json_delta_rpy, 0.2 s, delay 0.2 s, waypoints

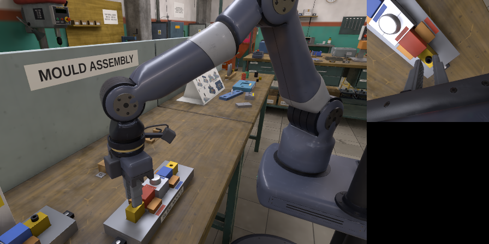R 401 413 83, -1 0 -100, -90 44 1, 19. Base. Camera 147 692 423, 40 -82 -41, -90 -44 1

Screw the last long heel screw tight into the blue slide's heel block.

{"arm": {"position": {"x": 49.4, "y": -43.9, "z": 25.5}, "rotation": {"roll": 0.0, "pitch": 0.0, "yaw": 22.5}, "grip": 0.23}, "base": {"forward": -0.1, "left": -0.2, "turn_left": 0.0}}
